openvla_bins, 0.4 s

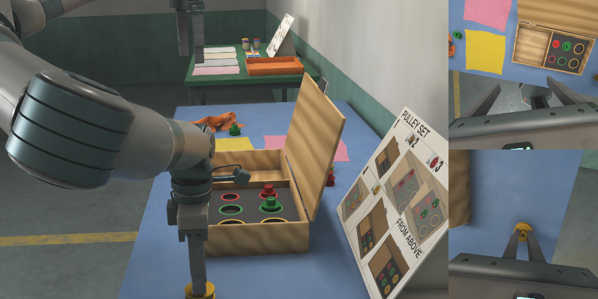R -45 236 911, 4 94 33, 2 33 -94, 21. L -86 -247 1333, 4 94 33, 34 30 -89, 128. Base. Camera 1379, -4 -94 -33

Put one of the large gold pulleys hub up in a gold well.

132 80 122 128 128 128 30 128 128 128 128 128 128 255 128 128 128
